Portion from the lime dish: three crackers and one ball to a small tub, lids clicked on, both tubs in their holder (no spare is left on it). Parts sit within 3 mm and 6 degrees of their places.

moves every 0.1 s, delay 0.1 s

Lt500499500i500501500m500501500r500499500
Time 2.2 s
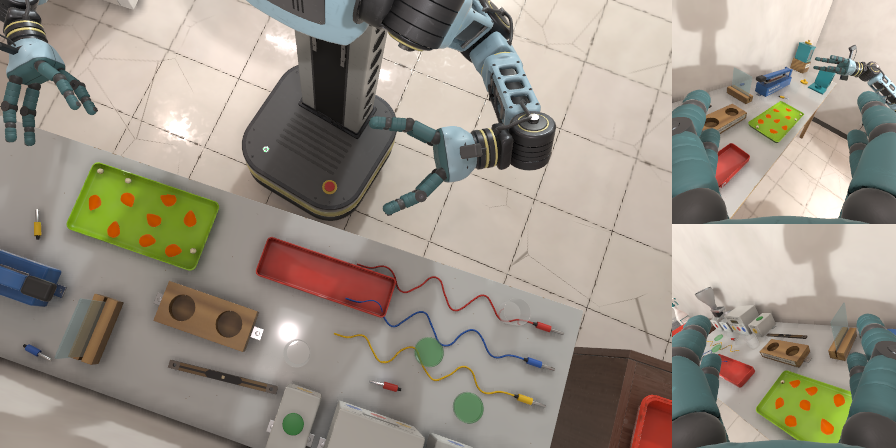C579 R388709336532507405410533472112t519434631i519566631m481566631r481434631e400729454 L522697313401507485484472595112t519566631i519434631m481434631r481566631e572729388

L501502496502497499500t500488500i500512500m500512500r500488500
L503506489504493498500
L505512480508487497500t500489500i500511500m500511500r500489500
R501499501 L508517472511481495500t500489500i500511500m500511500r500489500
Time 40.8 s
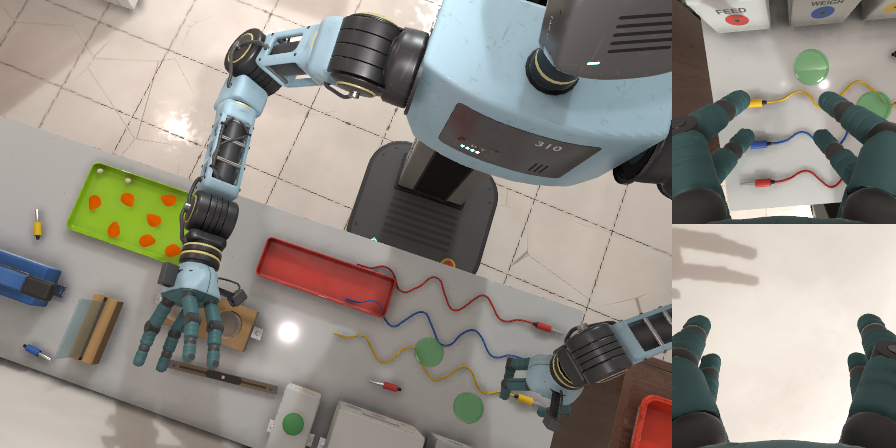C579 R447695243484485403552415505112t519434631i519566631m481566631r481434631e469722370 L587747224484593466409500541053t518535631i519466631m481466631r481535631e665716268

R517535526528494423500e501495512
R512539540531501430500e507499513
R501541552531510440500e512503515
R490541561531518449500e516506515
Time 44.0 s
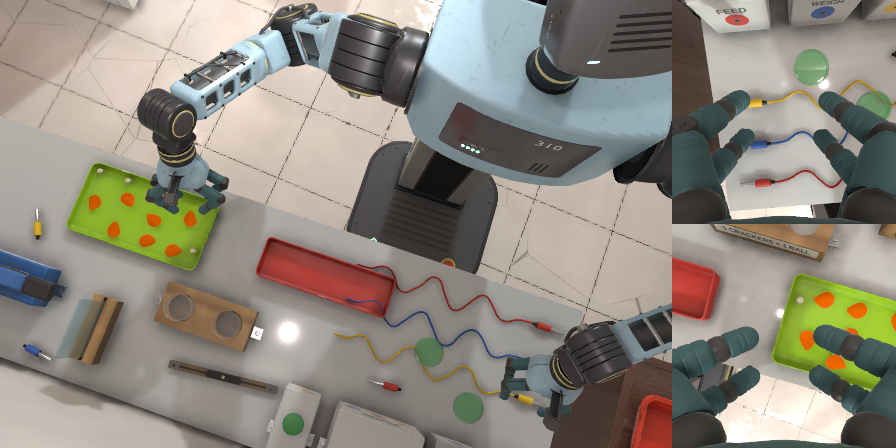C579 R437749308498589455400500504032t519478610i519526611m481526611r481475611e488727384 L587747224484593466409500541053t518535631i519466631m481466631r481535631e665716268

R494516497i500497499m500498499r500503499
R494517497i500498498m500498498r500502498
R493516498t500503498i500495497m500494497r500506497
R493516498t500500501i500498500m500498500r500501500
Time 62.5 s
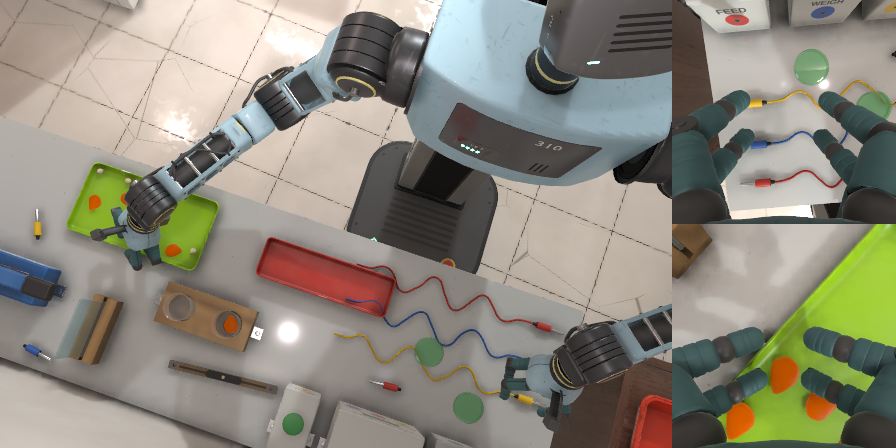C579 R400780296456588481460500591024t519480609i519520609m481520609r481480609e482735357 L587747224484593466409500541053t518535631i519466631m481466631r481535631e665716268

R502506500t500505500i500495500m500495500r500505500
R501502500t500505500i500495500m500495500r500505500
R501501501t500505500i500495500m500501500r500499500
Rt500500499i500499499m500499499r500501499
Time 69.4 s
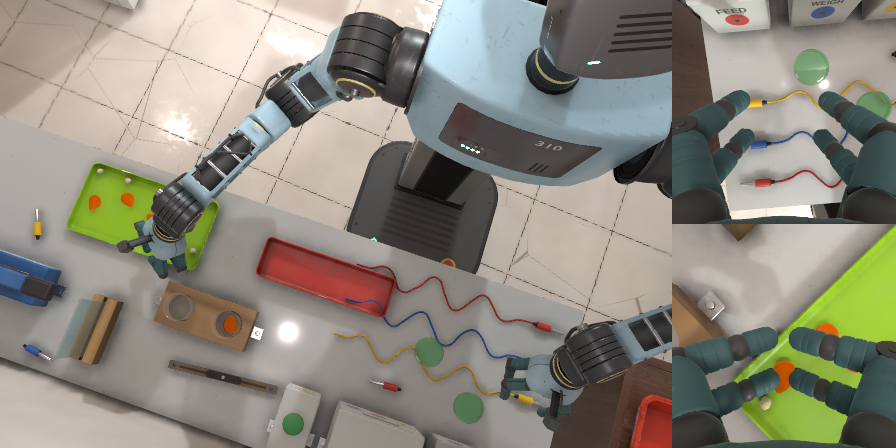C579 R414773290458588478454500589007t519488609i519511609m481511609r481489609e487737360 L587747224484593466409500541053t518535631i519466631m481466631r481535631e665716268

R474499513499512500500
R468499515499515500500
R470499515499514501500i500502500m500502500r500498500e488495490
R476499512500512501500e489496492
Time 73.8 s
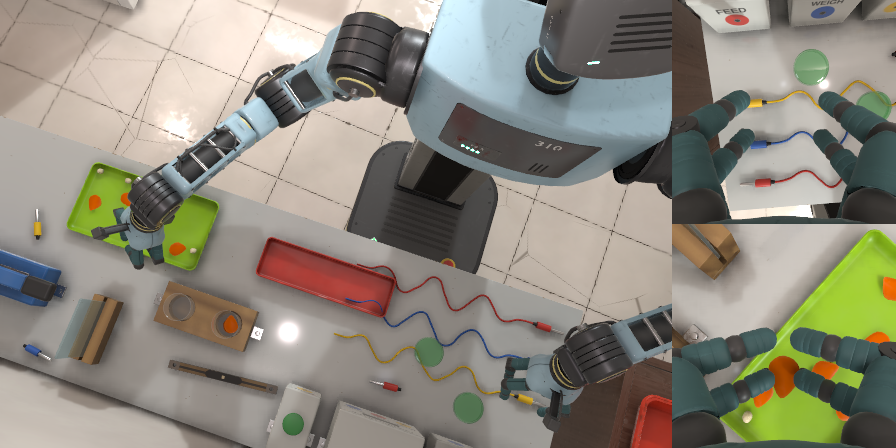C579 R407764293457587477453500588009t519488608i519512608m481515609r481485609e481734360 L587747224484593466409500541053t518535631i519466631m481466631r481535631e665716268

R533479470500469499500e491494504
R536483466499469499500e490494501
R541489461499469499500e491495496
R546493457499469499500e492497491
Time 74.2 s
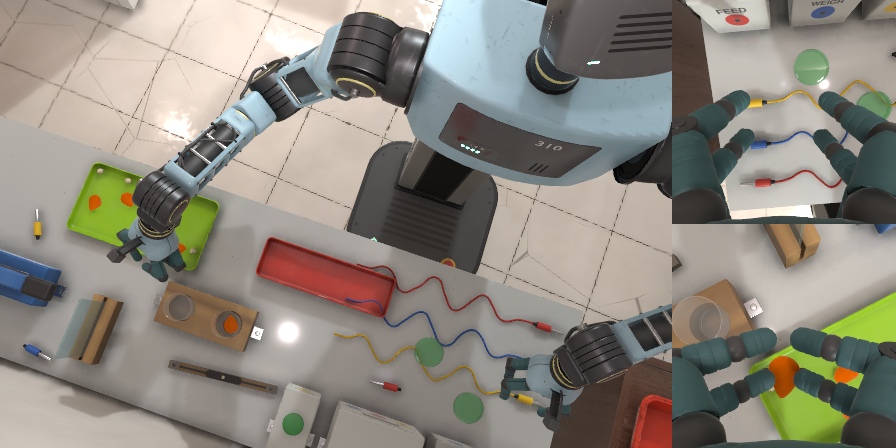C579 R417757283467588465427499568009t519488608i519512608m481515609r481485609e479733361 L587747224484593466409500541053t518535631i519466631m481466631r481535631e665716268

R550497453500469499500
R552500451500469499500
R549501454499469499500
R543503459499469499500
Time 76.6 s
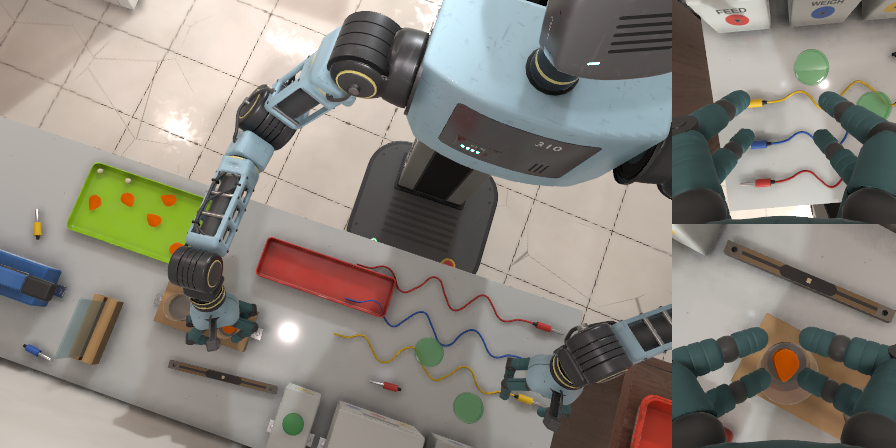C579 R452766249509587452401500483021t519482609i519518609m481518609r481481609e474731346 L587747224484593466409500541053t518535631i519466631m481466631r481535631e665716268

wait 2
R498492504500504500500t500498500i500502500m500502500r500498500
R495485508500509500500
R491483513501517500500t500498500
R488485517501524500500
R485489521501528500500
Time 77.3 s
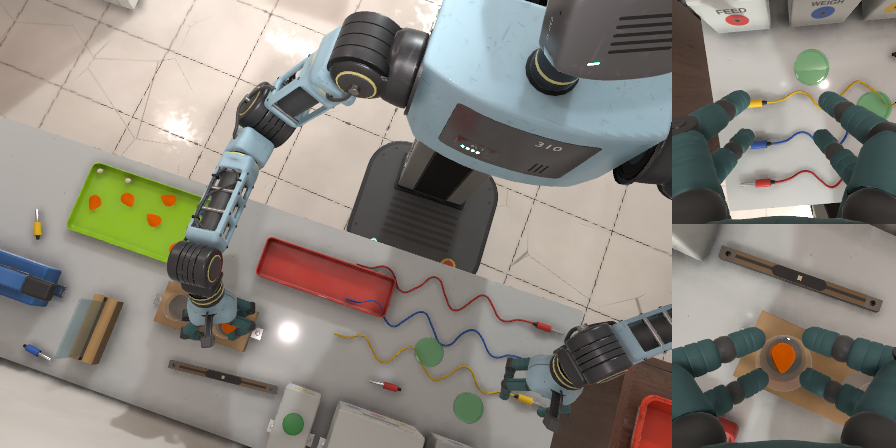C579 R450762252504588452400501493024t519480609i519520609m481520609r481480609e474732348 L587747224484593466409500541053t518535631i519466631m481466631r481535631e665716268

R482492525500530500500
R477495531500531500500
R472497536500531500500
R468498540501531500500
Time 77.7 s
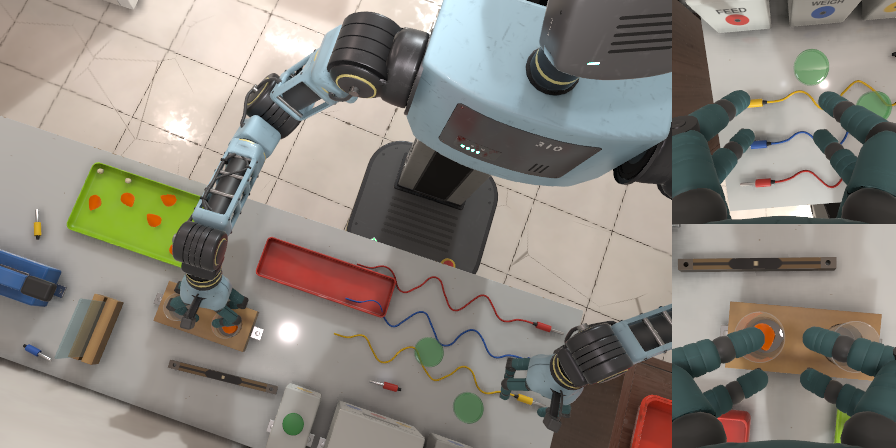C579 R444759260487588454404501528025t519480609i519520609m481520609r481480609e478733353 L587747224484593466409500541053t518535631i519466631m481466631r481535631e665716268

R467499542501531500500
R468501540501531500500e508502512
R471504537501531500500
R474508533501531500500
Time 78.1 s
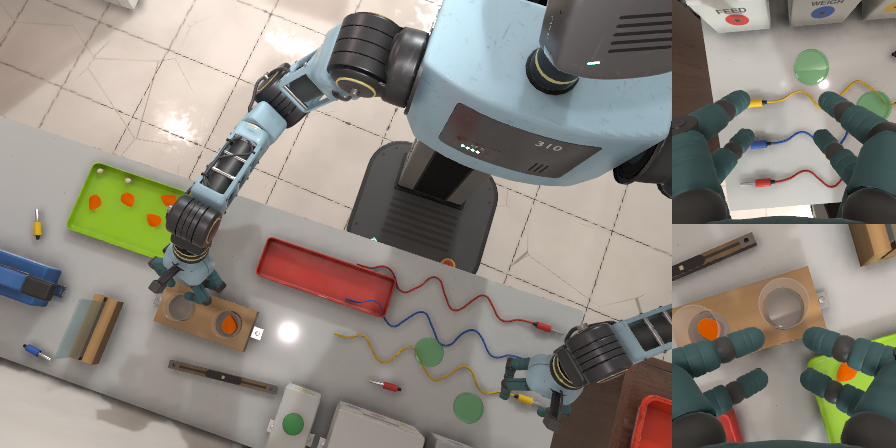C579 R432759274472588462421501562025t519480609i519520609m481520609r481480609e482735359 L587747224484593466409500541053t518535631i519466631m481466631r481535631e665716268

R477511530501531501500
R479514526501531501500
R481518524501530500500
R483521521501530500500
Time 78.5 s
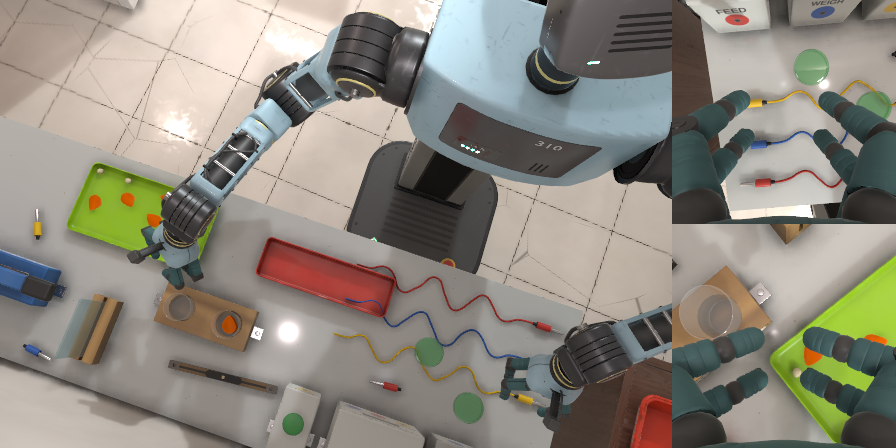C579 R423762285460588476450501587025t519480609i519520609m481520609r481480609e485737359 L587747224484593466409500541053t518535631i519466631m481466631r481535631e665716268

R485523518501529500500e506505487
R489521514501525500500e504504488
R493517510501519500500
R497511506501511500500
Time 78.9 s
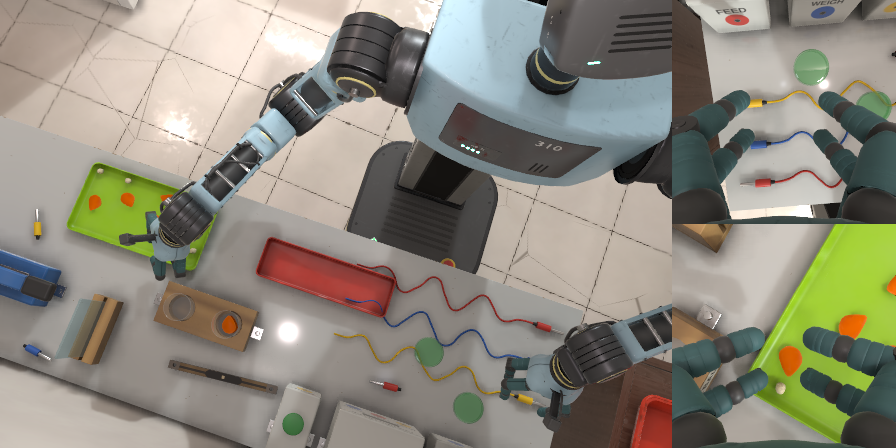C579 R417770292454589491483501599025t519480609i519520609m481520609r481480609e488739355 L587747224484593466409500541053t518535631i519466631m481466631r481535631e665716268

hold
hold
hold
R500508501500500501500
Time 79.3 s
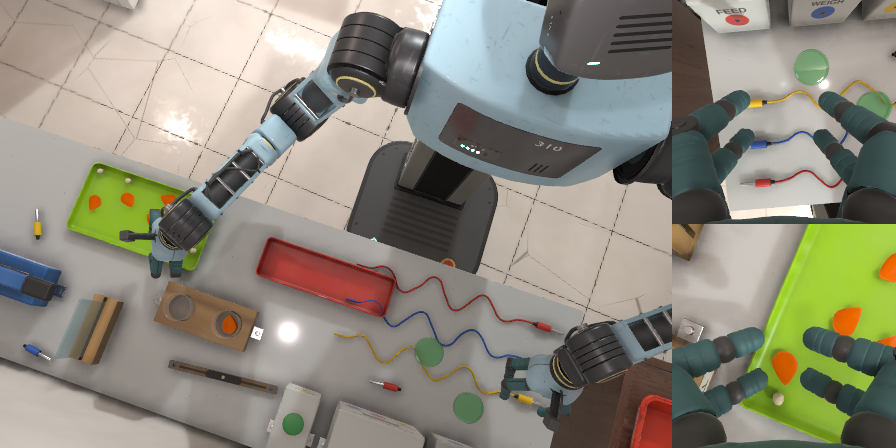C579 R416773294454589497492500600025t519480609i519520609m481520609r481480609e489739354 L587747224484593466409500541053t518535631i519466631m481466631r481535631e665716268

R499516501500501501500
R499519501
R500516501
R501513501
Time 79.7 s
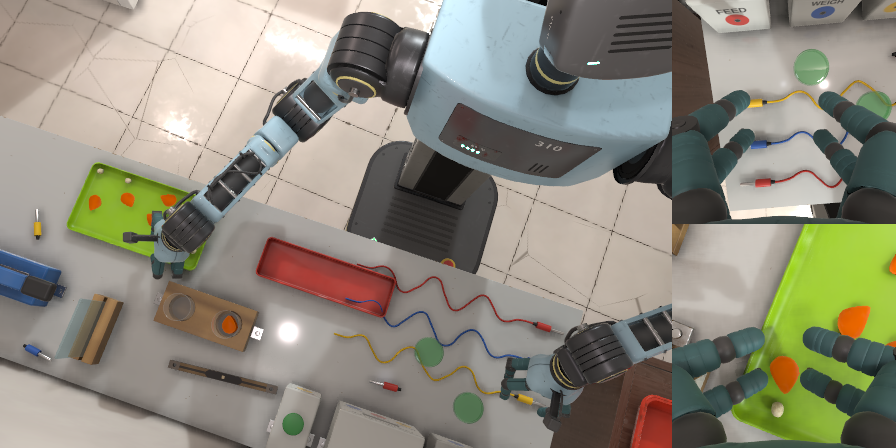C579 R415779294453588497493500600025t519480609i519520609m481520609r481480609e490740353 L587747224484593466409500541053t518535631i519466631m481466631r481535631e665716268

R501511501
hold
R500503501
hold
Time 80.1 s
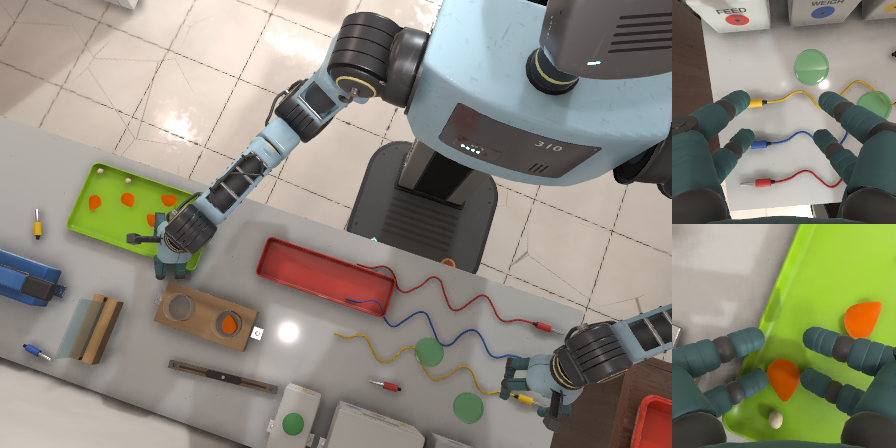C579 R415781294453588497493500600025t519480609i519520609m481520609r481480609e491740353 L587747224484593466409500541053t518535631i519466631m481466631r481535631e665716268

hold
R500499500499500501500t500505500i500495500m500495500r500504501
R500499500499499502500
R500499501500499501500t500505500i500495500r500505500
Rt500505500i500495500m500501500r500499500
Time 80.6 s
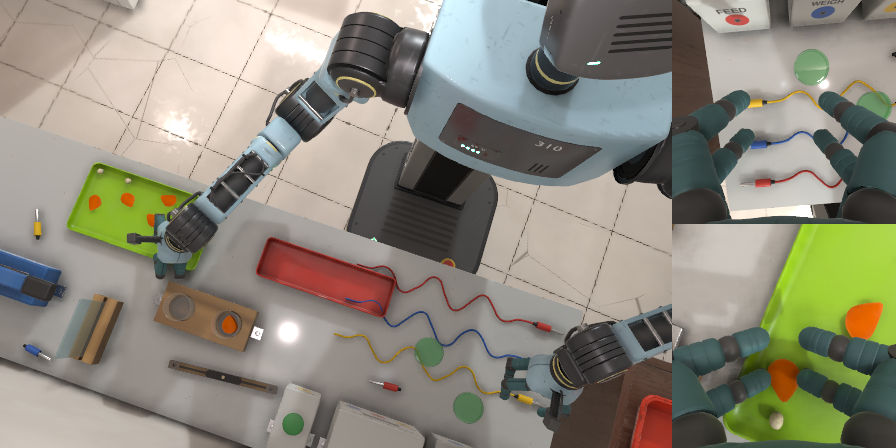C579 R415781294452588496493500600017t519484609i519517609m481517609r481482609e491740354 L587747224484593466409500541053t518535631i519466631m481466631r481535631e665716268

R501499501500500499500t500505500i500495500m500501500r500499500
Rt500501499i500498499m500497499r500503499
Rr500504499
R500499501t500500499i500499499m500495499r500506498
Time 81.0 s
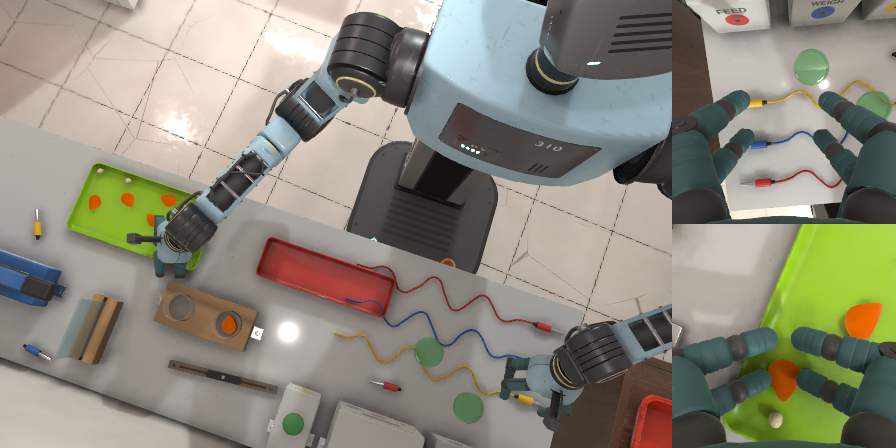C579 R415781294453588496492500600010t519487609i519513609m481516608r481484609e491740354 L587747224484593466409500541053t518535631i519466631m481466631r481535631e665716268

R500497501
R500495501m500497499
R500489501r500503499
R500483501e495497501
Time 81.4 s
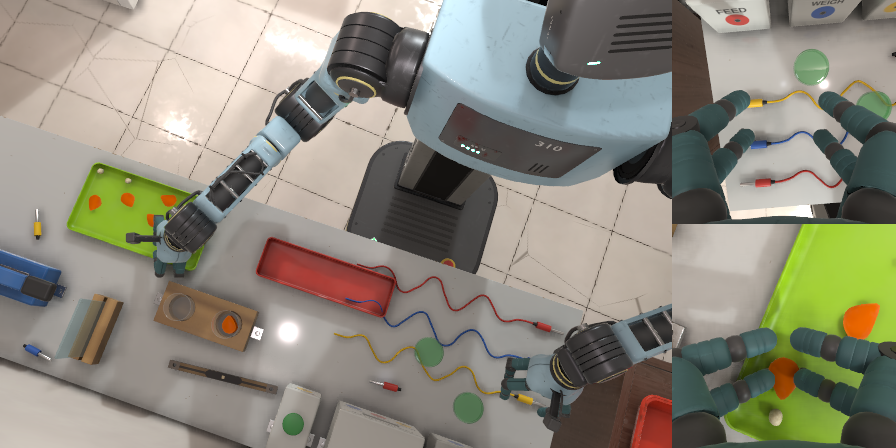C579 R415780294453588496492500600008t519488608i519512608m481515609r481485609e491740354 L587747224484593466409500541053t518535631i519466631m481466631r481535631e665716268

R501479501e494497501
R501480500
R501486500
hold
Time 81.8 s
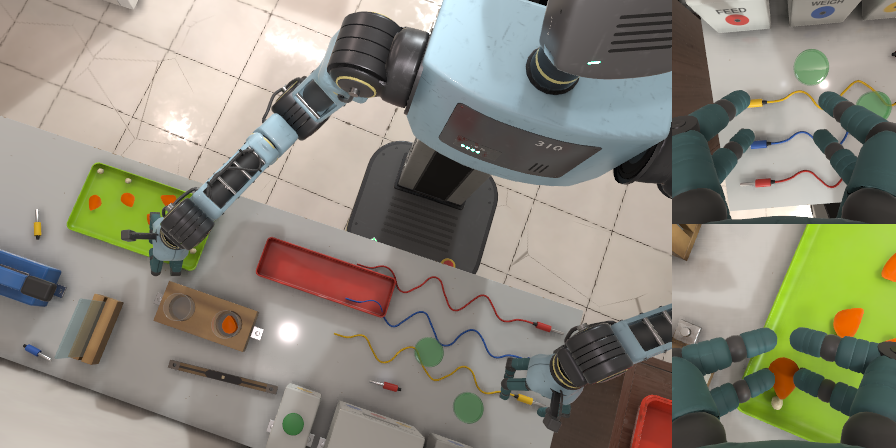C579 R415774294453588496492500600008t519488608i519512608m481515609r481485609e489739354 L587747224484593466409500541053t518535631i519466631m481466631r481535631e665716268

R500497501
hold
hold
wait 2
R502489496500495500500
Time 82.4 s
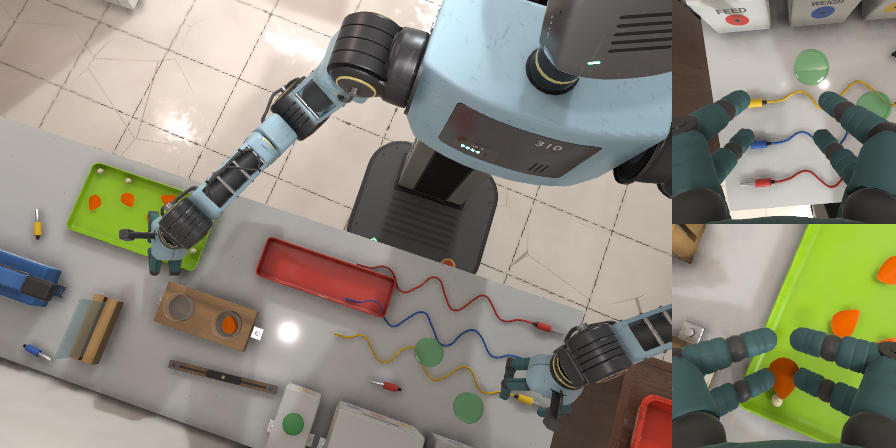C579 R415772294453588496493500600008t519488608i519512608m481515609r481485609e489739354 L587747224484593466409500541053t518535631i519466631m481466631r481535631e665716268

R503477491500490500500
R504468484500484500500
R506465477500480500500
R508470470500478500500e481492493
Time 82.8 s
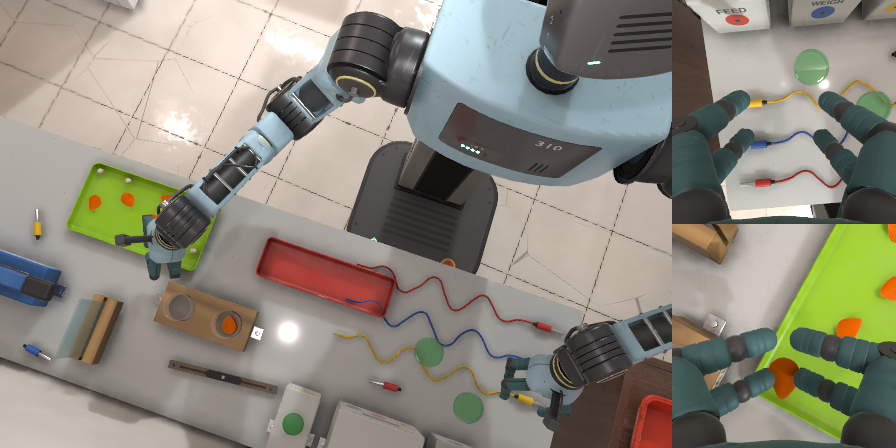C579 R416765290454588490479500598008t519488608i519512608m481515609r481485609e487738354 L587747224484593466409500541053t518535631i519466631m481466631r481535631e665716268

R509478464500477500500
R510487456500478500500
R511494449500478500500
R512501451499478500500
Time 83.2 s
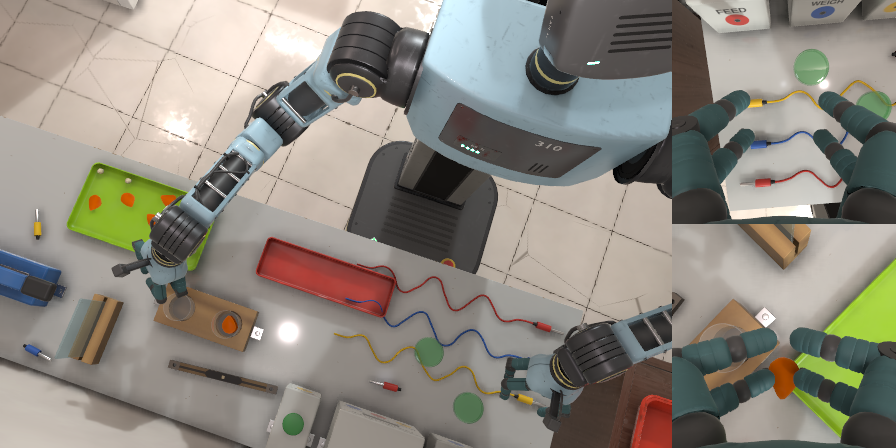C579 R420758273459588477451499587008t519488608i519512608m481515609r481485609e480735347 L587747224484593466409500541053t518535631i519466631m481466631r481535631e665716268

R511506458499478500500
R508511470499482500500
R505515480499488500500
R503519490499494500500
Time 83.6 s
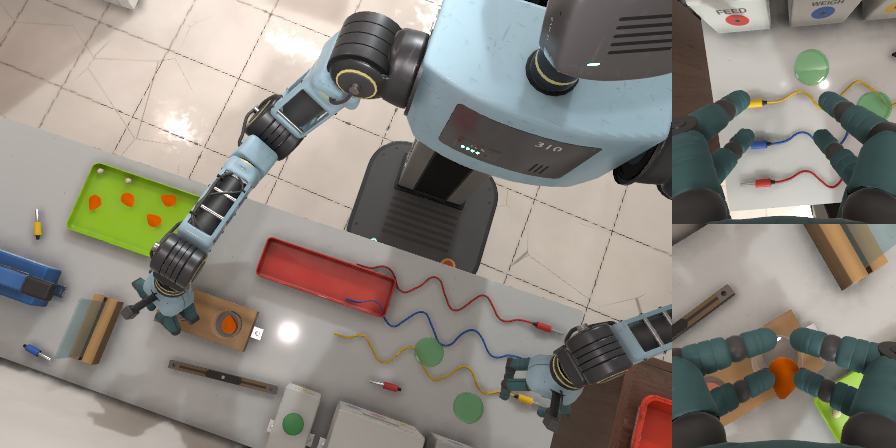C579 R423760261464588469434499575008t519488608i519512608m481515609r481485609e478734343 L587747224484593466409500541053t518535631i519466631m481466631r481535631e665716268

R502519496
R501514500
hold
hold
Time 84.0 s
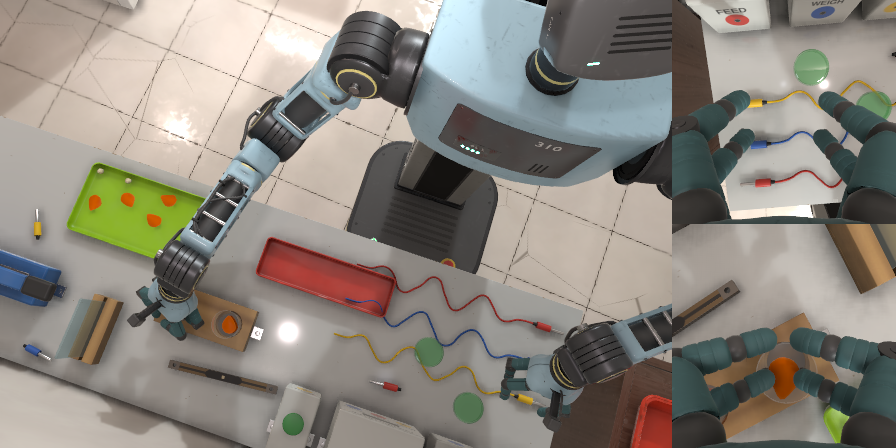C579 R423766259466588468431500573008t519488608i519512608m481515609r481485609e479734342 L587747224484593466409500541053t518535631i519466631m481466631r481535631e665716268

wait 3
Rt500497500i500503500m500500499r500500499
Rt500495501i500506501m500503500r500497500
Rt500494501i500507501
Ri500505501m500503500r500497500
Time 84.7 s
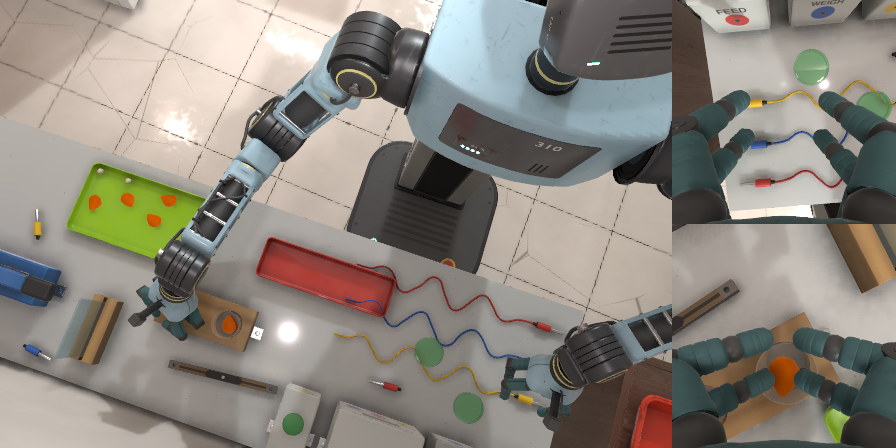C579 R423766259466588468431500573014t519485608i519515608m481516609r481484609e479735342 L587747224484593466409500541053t518535631i519466631m481466631r481535631e665716268

Rm500502500r500498500
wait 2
R499490506500503500500t500498500i500502500m500502500r500498500
R496482511500507500500m500502500r500498500e495497502
R494480517500513500500t500498500i500502500
